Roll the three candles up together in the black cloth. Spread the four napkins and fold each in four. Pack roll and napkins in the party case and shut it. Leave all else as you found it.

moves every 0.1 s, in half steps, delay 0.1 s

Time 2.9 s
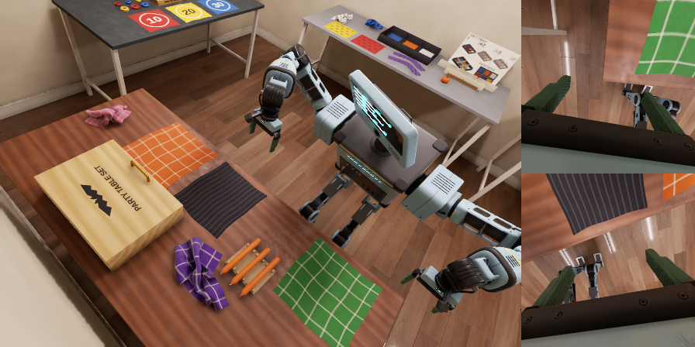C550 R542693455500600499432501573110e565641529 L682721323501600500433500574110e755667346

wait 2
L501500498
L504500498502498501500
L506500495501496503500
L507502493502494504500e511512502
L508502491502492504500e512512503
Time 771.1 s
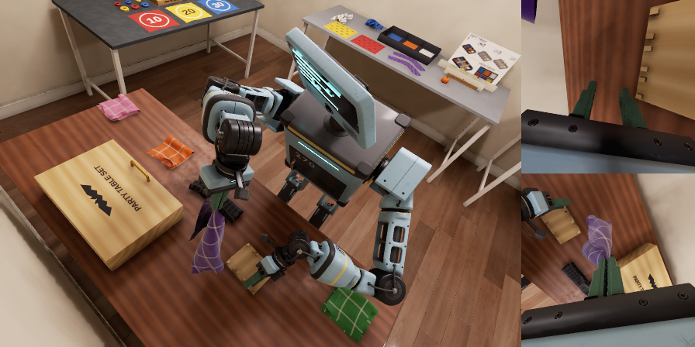C550 R505649348486598484417480448002e497626426 L537733327441571462560570538035e643706325

hold
hold
hold
hold
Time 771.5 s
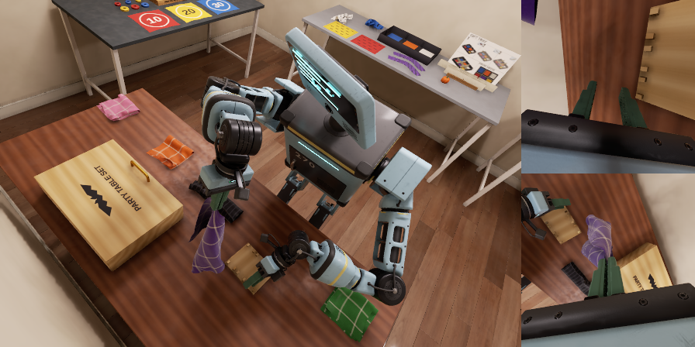C550 R505649348486598484417480448002e497626426 L537733327441571462560570538035e643706325

hold
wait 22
L499498502497502501497
L499496504494502498497
L500494507489504495500
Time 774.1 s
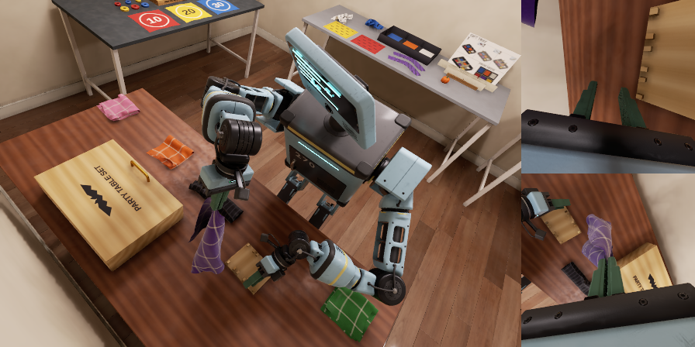C550 R505649348486598484417480448002e497626426 L537732328441570461560571536032e642706325

L502490508483506493500
L502486511478508493500
L503484514474510492500
L500484514472510491500
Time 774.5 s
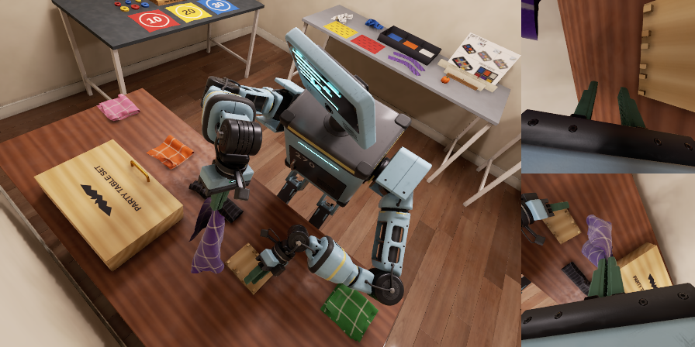C550 R505649348486598484417480448002e497626426 L538730330442568455565572524032e640705325

L500484514472510491500
L500482514472510491500
L502484516475510490500
L502484516475510490500e479484495
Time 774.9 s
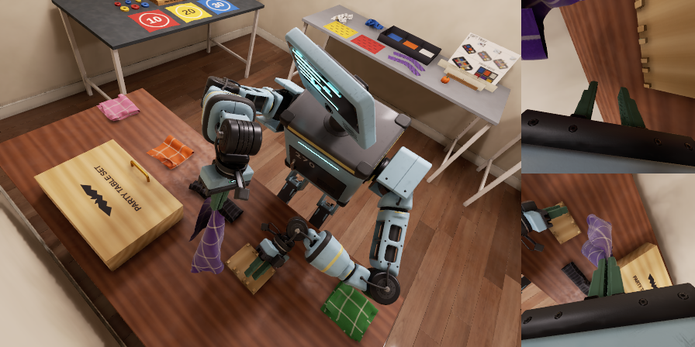C550 R505649348486598484417480448002e497626426 L538726333442561445572569502032e635703324

L502482516472510491500e478482497
L500482514472510491500
L500484514473510489500
L500484514473510489500
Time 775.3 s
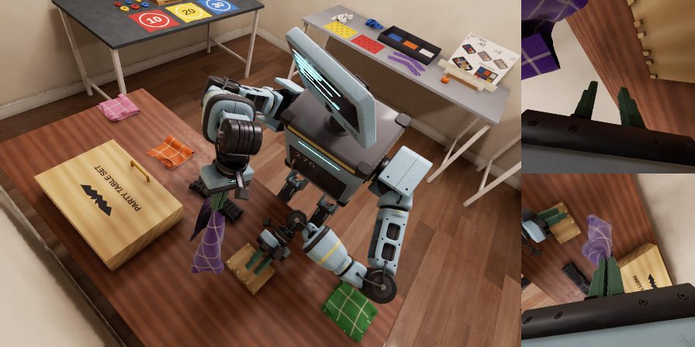C550 R505649348486598484417480448002e497625426 L538722336442554439576564485032e632700324

L499482516474508492500
L496482517474508492500
L492484516472510491500
L484484516472510491500
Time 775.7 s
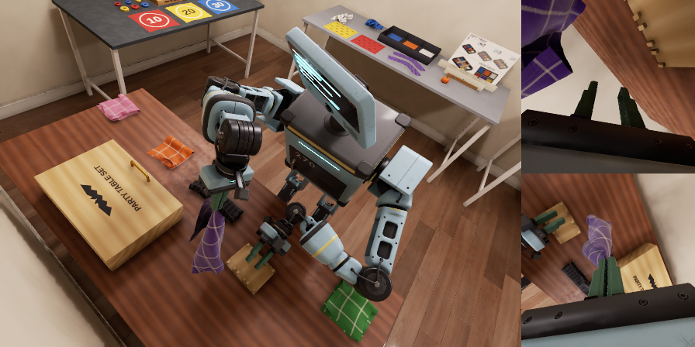C550 R505649348486598484417480448002e497626426 L537718340441545433578553467032e627698324

L480484515475510490500
L477486516475510490500
L475486515472510491500
L473486518472510491500
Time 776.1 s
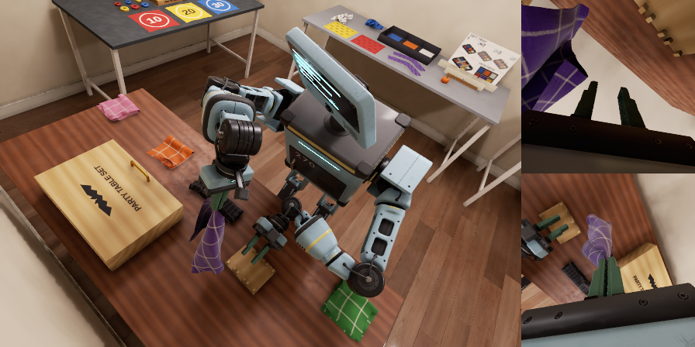C550 R505649348486598484417480448002e497626426 L533715343439536429578539452032e620695325

L474484516472510491500
L474484516473510489500
L474484516475510490500e466474508
L474486516474510492500
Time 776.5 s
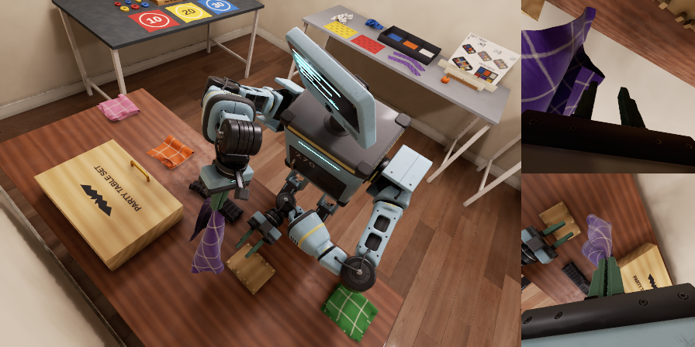C550 R505649348486598484417480448002e497626426 L526711347435524428576520438032e610689327

L476486518474510492500
L477488516477508491500
L481490514481508492500
L486492510486506495500
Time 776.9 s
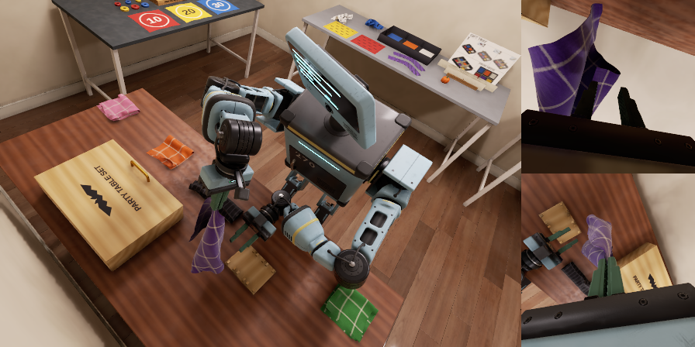C550 R505649348486598484417480448002e497626426 L522709350432517428573506432032e606686329

L491494506492504497500
L496498502496502499500
hold
hold
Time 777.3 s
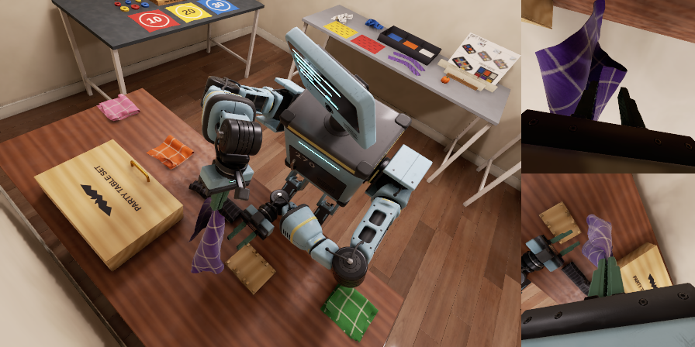C550 R505649348486598484417480448002e497626426 L520708351430513429571501430032e604684329

L500500500
hold
L498500499
L497500498
L495500494
L493502493
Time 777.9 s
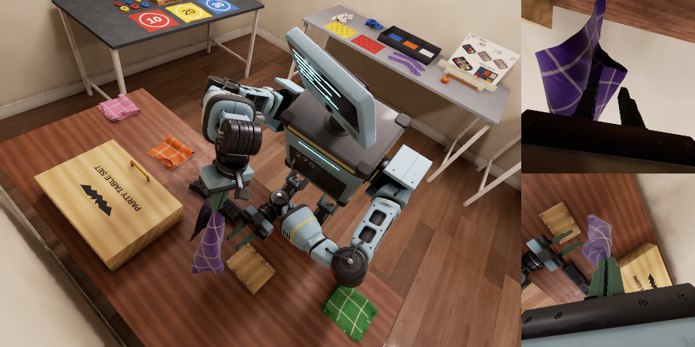C550 R505649348486598484417480448002e497626426 L520708351430514429571501430032e604684329

L490502490
L488502489
L488502489
L489502488
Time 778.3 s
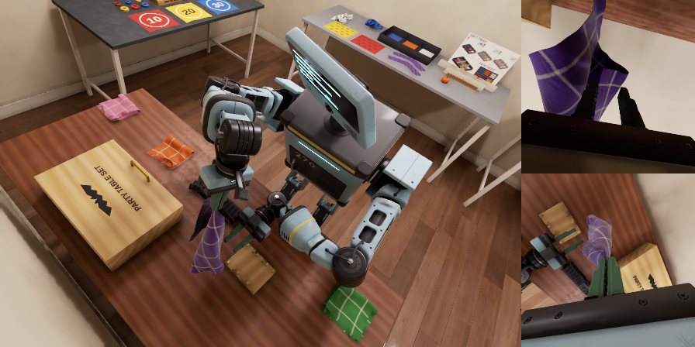C550 R505649348486598484417480448002e497626426 L518708349431514429571501430032e604684329

L488502489501500498500
L487502487
L486504488
L488504489
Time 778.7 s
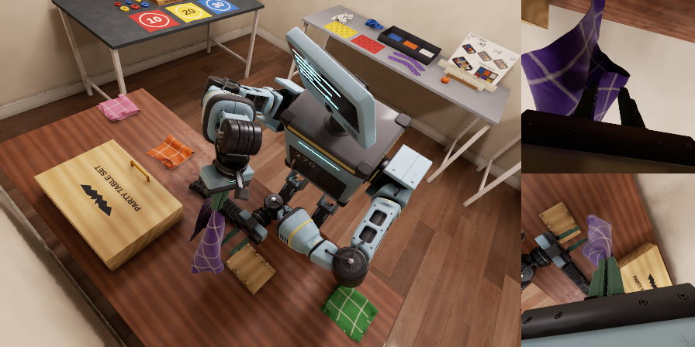C550 R505649348486598484417480448002e497626426 L515709346431514429572500430032e604684329

L488502489
L488502489498500499500
L490502490
L491502492
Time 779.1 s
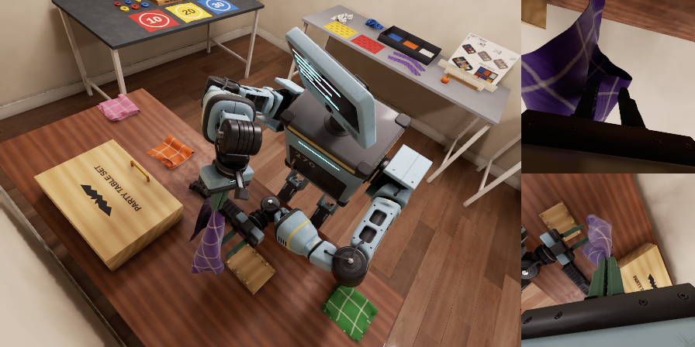C550 R505649348486598484417480448002e497626426 L512710344431514429572500430032e603684329

L495502494
L496500495
hold
hold
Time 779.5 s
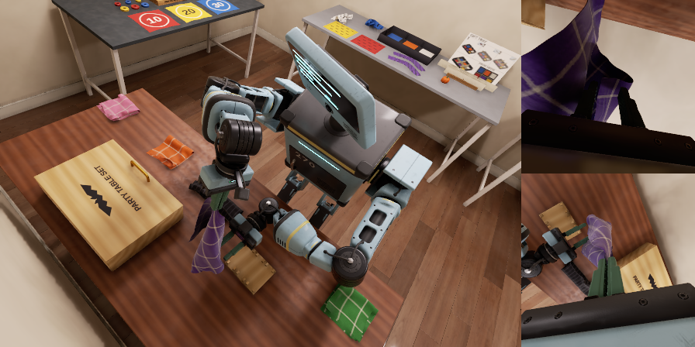C550 R505649348486598484417480448002e497626426 L511710342431514429572500430032e603684329

hold
hold
hold
L502500501
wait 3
L500500500500500500497
L498500499
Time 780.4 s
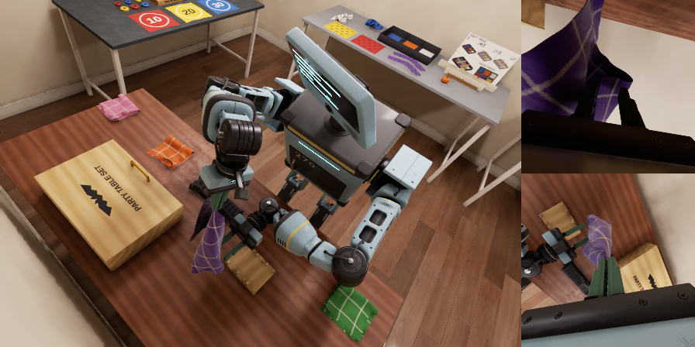C550 R505649348486598484417480448002e497626426 L511710342431514429572500430032e603684329

L498500499500500500497
hold
L500500500500500500497
hold
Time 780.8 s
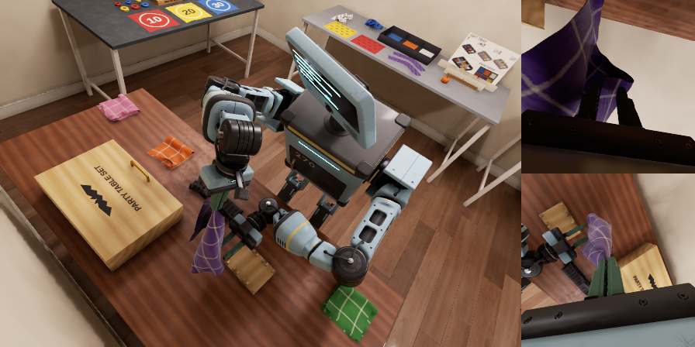C550 R505649348486598484417480448002e497626426 L511710342431514429572500430023e603684329

L500500500500500500497
hold
L500500500500500500497
hold
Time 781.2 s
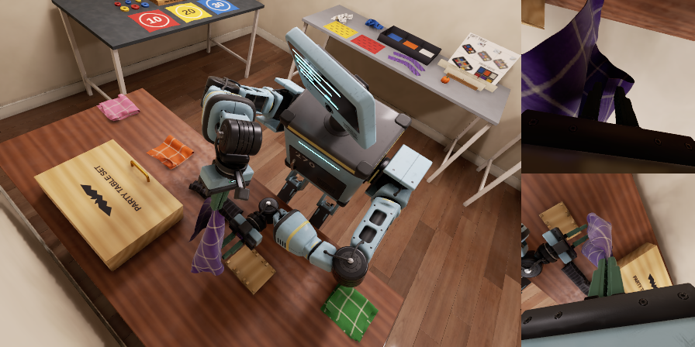C550 R505649348486598484417480448002e497626426 L511710342431514429572500430020e603684329

L500500500500500500497
hold
L500500500500500500497
hold
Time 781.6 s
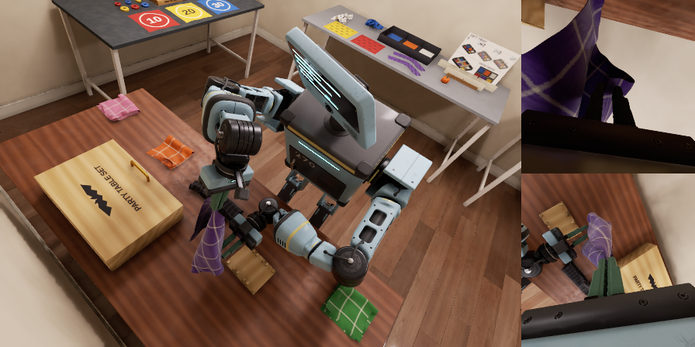C550 R505649348486598484417480448002e497626426 L511710342431514429572500430011e603684329

L500500500500500500497
hold
L500500500500500500497
hold
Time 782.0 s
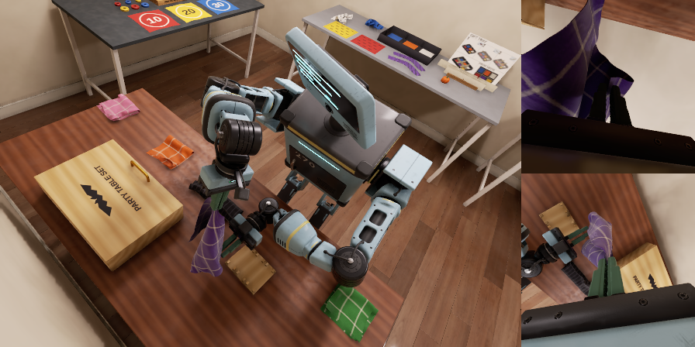C550 R505649348486598484417480448002e497626426 L511710342431514429572500430007e603684329

hold
hold
L500500500500500500497
hold
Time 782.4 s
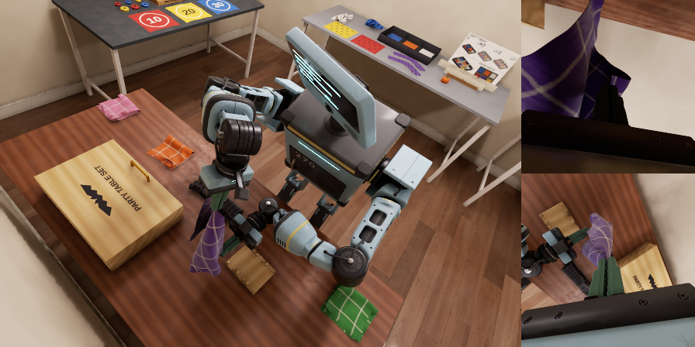C550 R505649348486598484417480448002e497626426 L511710342431514429572500430001e603684329

hold
L498500499500500500506
hold
hold
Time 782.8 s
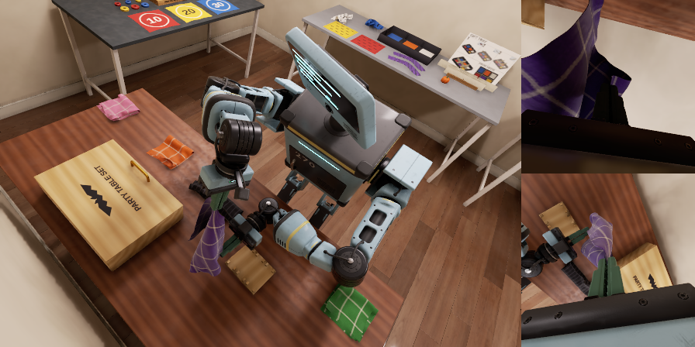C550 R505649348486598484417480448002e497626426 L511710342431514429572500430001e603684329

L497500501
hold
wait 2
L498500499
hold
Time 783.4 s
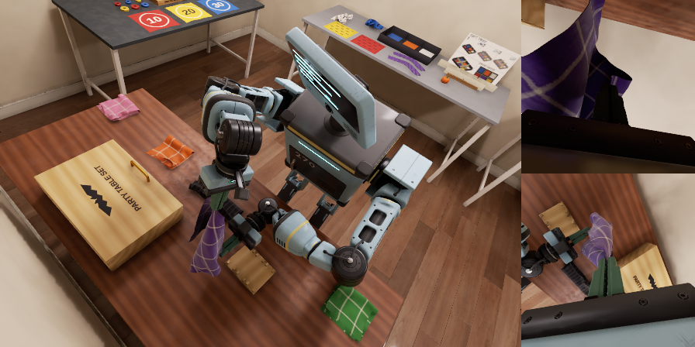C550 R505649348486598484417480448002e497626426 L510710342431514429572500430001e603684329

L498500499
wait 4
L500500500500500500490
hold
hold
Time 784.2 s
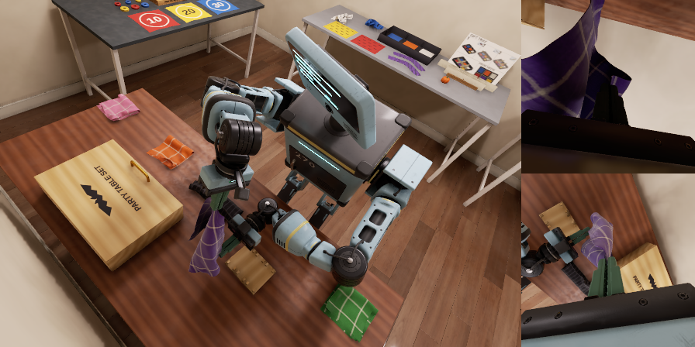C550 R505649348486598484417480448002e497626426 L510710342431514429572500430001e603684329

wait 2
R499498504 L504496501501502498500
R499496509 L509490501502504494500
R498492518499500497500 L516484501503506488500e515472481
R499490523 L523478501506510485500e524464475
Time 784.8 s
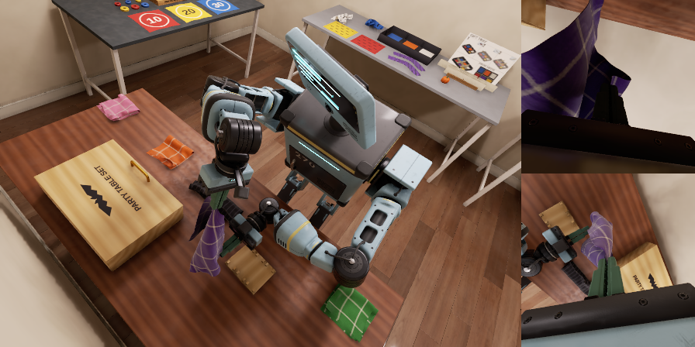C550 R504649349486598484417480448002e497625427 L511709342430516430571499429001e604682328

R497488529498500496500 L530472501506512480500
R498486535499500494500 L535468502507514478500
R497488537e483488532 L534466504509516477500
R498490535501500496500e487480537 L534466504507516476500
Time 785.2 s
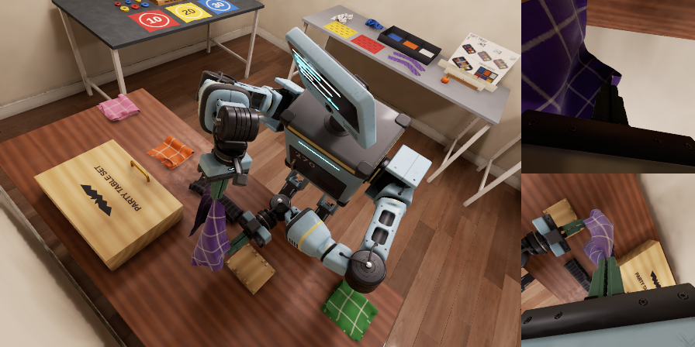C550 R504646356490598483416483448002e492624434 L518702342427531439562492422001e613671321

R501492534499500494500e484486538 L537466503507516476500
R502494533499500494500 L537468503509516477500
R503496531499498494500 L537468503509516477500
R501498530501498496500 L537466503507516476500
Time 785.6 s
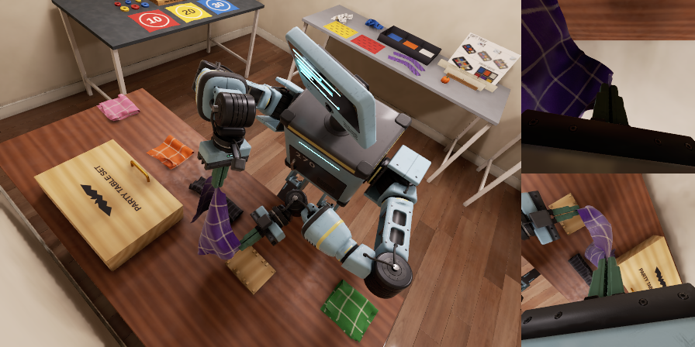C550 R504645362493598483416484448002e489623440 L525696343427545449552487415001e620664317

R503500531501500496500 L537466503507516476500
R504500529499500494500 L537466503509516477500
R505502528499500494500 L535466502509516477500
R508504527501500496500 L535466502507516476500
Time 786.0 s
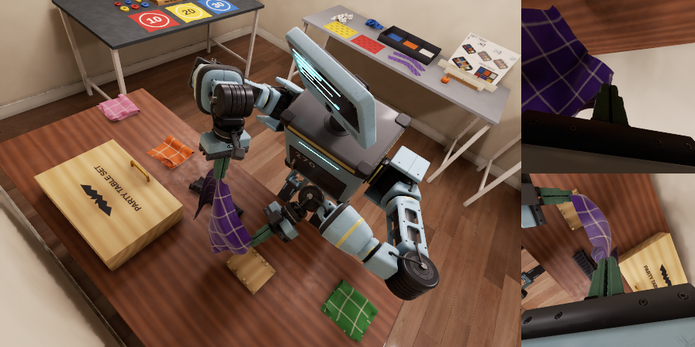C550 R504644370497598482416487448002e485624447 L534687344432562462537484408001e631652315

R509506526501500496500 L537468503507516476500
R510508524499500494500 L537468503509516477500
R510508524499498494500 L535466502509516477500
R511510522501498496500 L535466502507516476500
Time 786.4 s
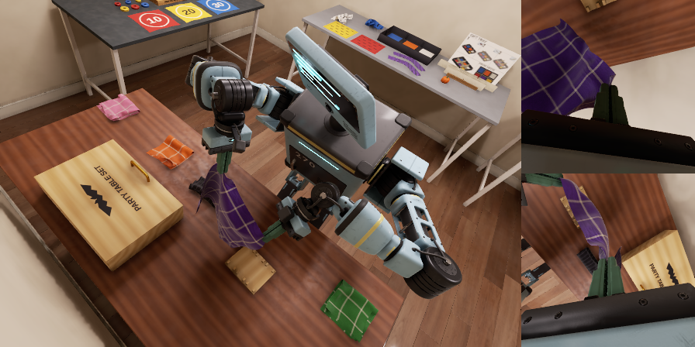C550 R506646375500598481415490448002e482626451 L542680344440576473523484404001e638644315

R511512522501500496500 L537468503507516476500
R515512520499500494500 L537468503507516476500
R516512518499500494500 L537468503507514476500
R518514517501500496500 L535466505509514477500
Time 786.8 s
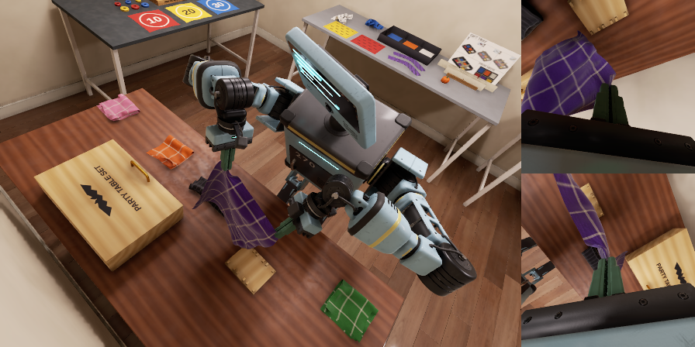C550 R509648379503598481415492448002e480628454 L549674345450585483510486401001e641640315

R518516517501500496500e493504517 L534466504509516477500e504476508
R520518516499498494500 L535466502507516476500e505476506
R524518514499498494500 L537468503507516476500e500478507
R523518513499500494500 L535468505509516477500
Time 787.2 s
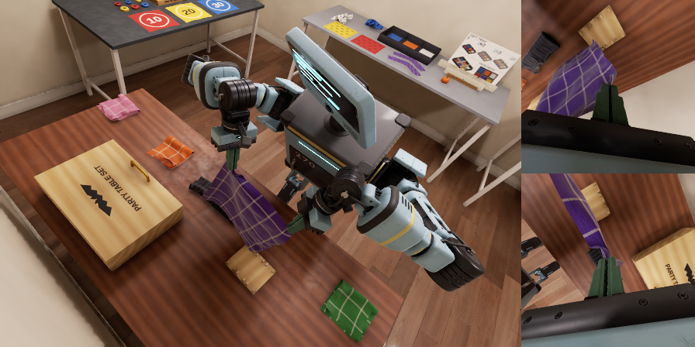C550 R513651383506598481415495447002e478629457 L557666346465593493496491400001e643636317

R522518510 L532470502507514478500
R519516508499500497500 L526476501505512482500
R514510505499500497500 L519482501503508488500
R508506503 L512490501501506491500
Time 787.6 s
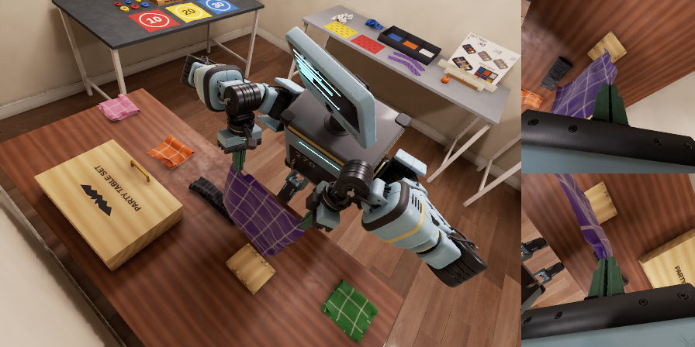C550 R518655385509598480415497447002e477631459 L564660346480598501485498401001e642632318

R503504502 L507496500
hold
L500500500
hold
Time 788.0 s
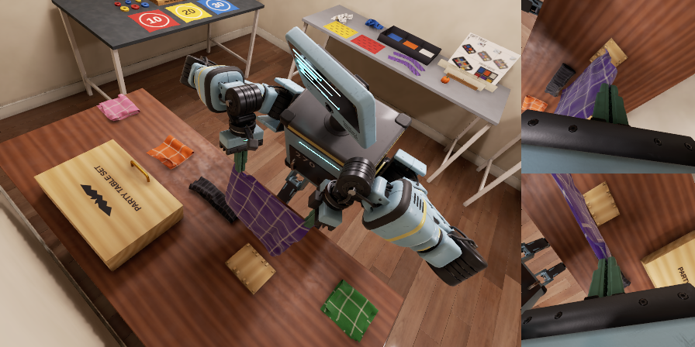C550 R519656386510597480415498447002e477632459 L565659346484599502482499402001e641632318

hold
hold
hold
hold
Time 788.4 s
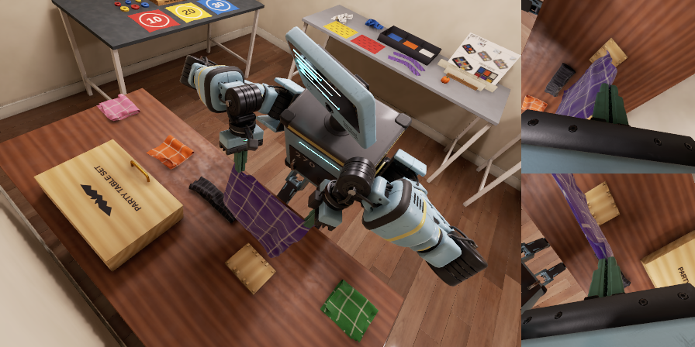C550 R519656386510597480415498447002e477632459 L565659346484599502482499402001e641632318

hold
hold
hold
hold
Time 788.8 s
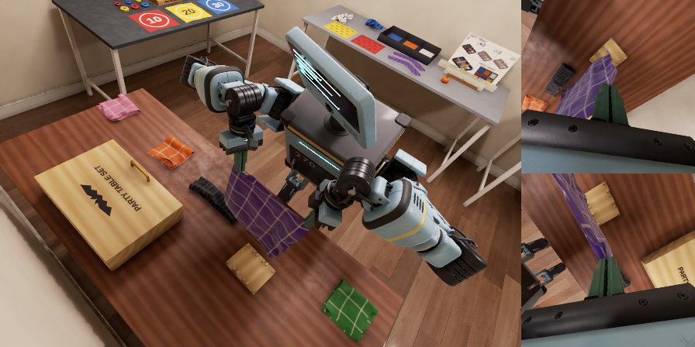C550 R519656386510597480415498447002e477632459 L565659346484599502482499402001e641632318

hold
hold
hold
hold
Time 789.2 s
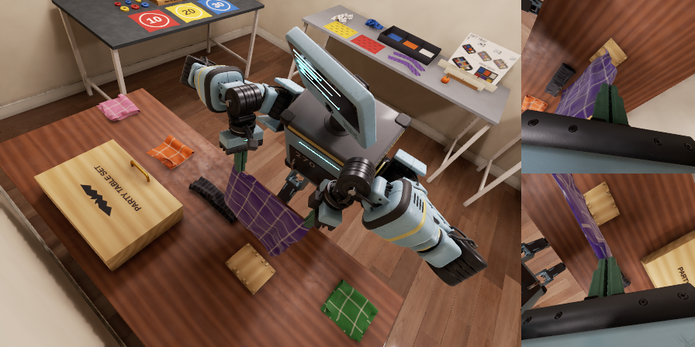C550 R519656386510597480415498447002e477632459 L565659346484599502482499402001e641632318

hold
hold
hold
hold
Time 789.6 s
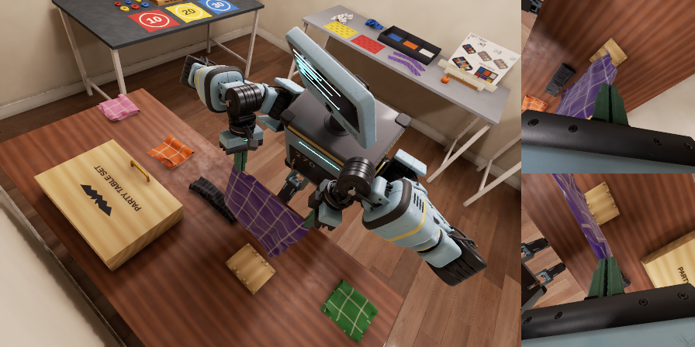C550 R519656386510597480415498447002e477632459 L565659346484599502482499402001e641632318

hold
B498501500
B491504500
B481508500
B471513500
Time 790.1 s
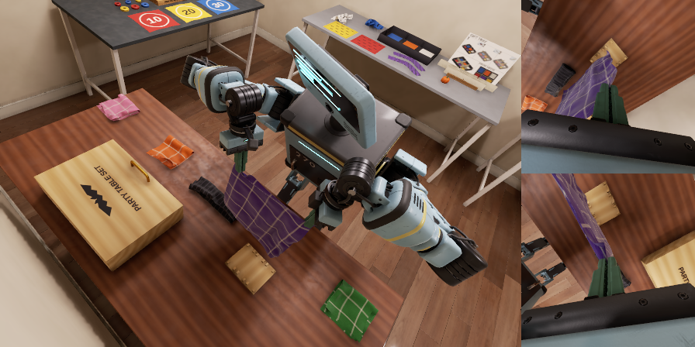C550 R519657386510597480415498447002e478632460 L566659347484599502482500402001e643632319

B462517500
B455521500
B449523500
B444526499
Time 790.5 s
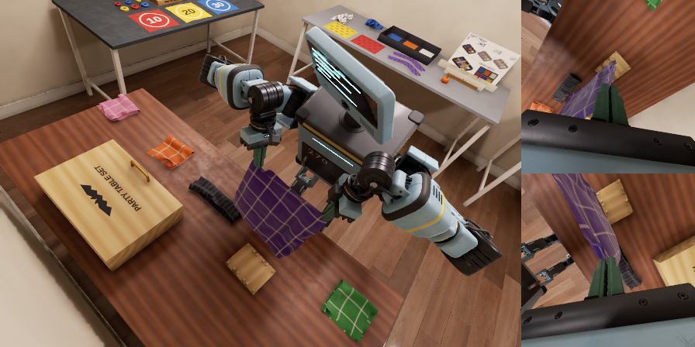C550 R538656395510597480415498447002e499632470 L584659356484599502482499402001e663632329

L502498501 B440527499
B439528500
B439527500
B440527500
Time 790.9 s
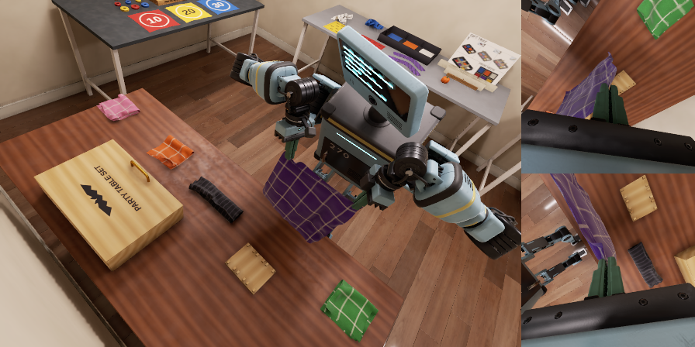C550 R564656407510597480415498447002e526632482 L610658368484599502482499402001e689632341

B445525500
B449523500
B455520499
B463517499
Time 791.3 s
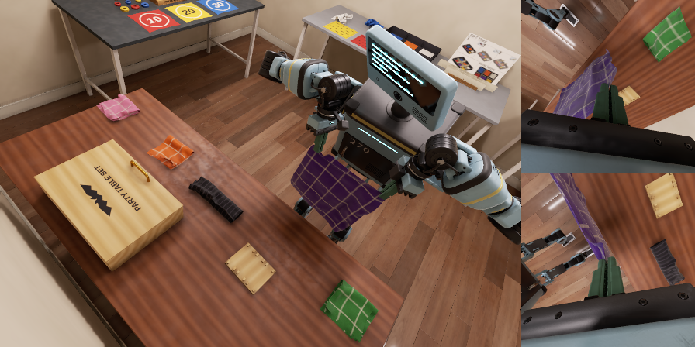C550 R585656417510597480415497447002e543632491 L632658378483599502482499402001e707632349

B472513500
B482508500
B491504500
R494502498 L494502498501500498500
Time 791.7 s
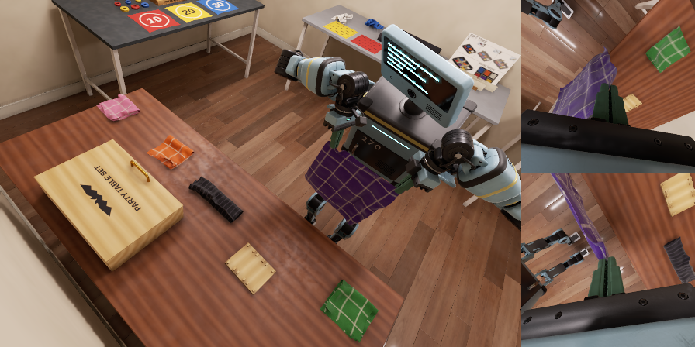C550 R598656424509597480415497447002e556632497 L645658384483599502482499402001e720632355

hold
hold
hold
hold
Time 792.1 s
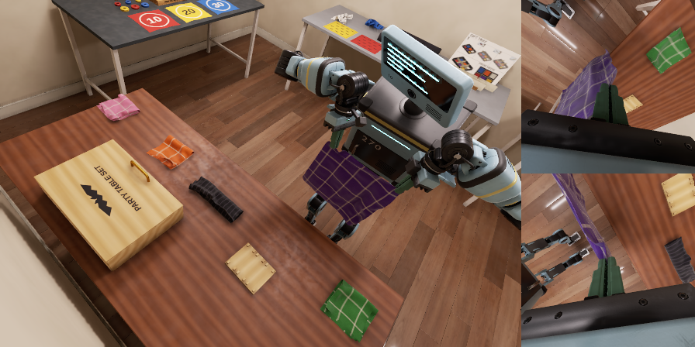C550 R598656424510597480415498447002e557632497 L644659384484599503482500402001e720632356

hold
hold
hold
hold
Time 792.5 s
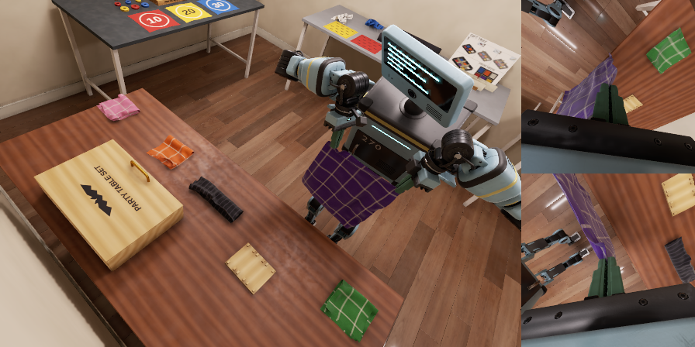C550 R598656424510597480415498447002e557632497 L644659384484599503482500402001e720632356

hold
R500508500 L500508500
R500516500 L500516500
R500530500 L500528500
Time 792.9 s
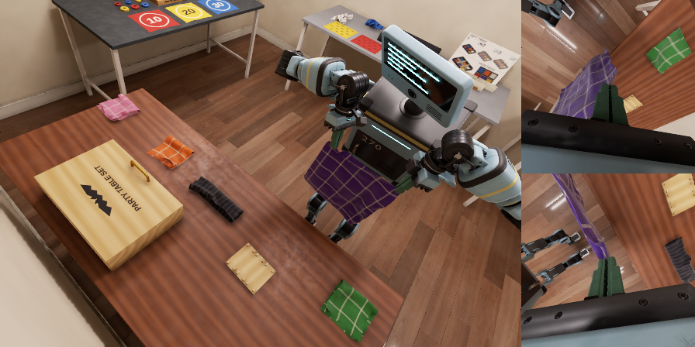C550 R598657424510597480415498447002e556632497 L645660384484599503482500402001e720633355

R500542500 L498540499
R498552499 L499552497500498500500
R498560499 L499560497
R497564501 L500564500500498500500e511526491
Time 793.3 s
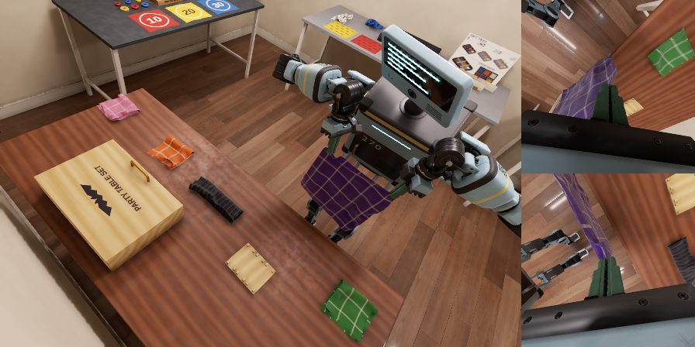C550 R598667424510597480415498448002e554638498 L644669384484599502483500402001e721638353

R499566502500498500500 L500564500e510524492
R499564502e493526507 L498562499e506528492
R499564502e493526507 L499564497500498500500e503532492
R498564499e494528505 L499564497e506528492
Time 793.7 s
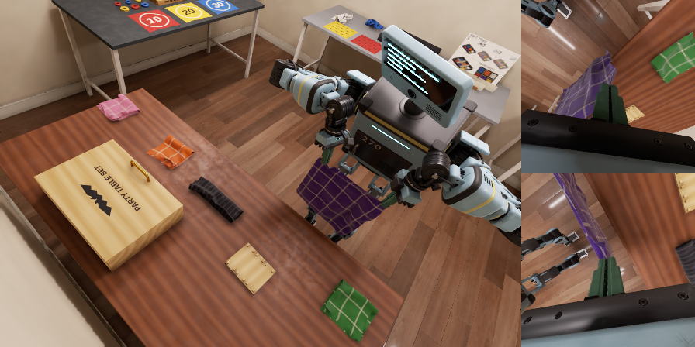C550 R598681424510597480415497447002e552644500 L644683384484599502483500401001e723644352

R500566500501500498500e493530503 L499564497
R498564499 L499562497500498500500
R497564501 L499564497
R498562499 L497562498
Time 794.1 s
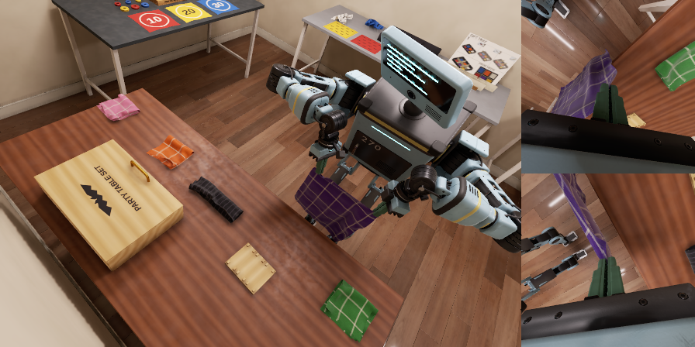C550 R597694423511597480415498447002e551650500 L644696384484599502485500401001e723650351

R497564498501500498500 L498564496503500499500e498528499
R497566498 L498564496503500499500e501528498
R495564497501500498500 L496564495501500498500e496528499
R497566498503498499500 L496566495501500498500
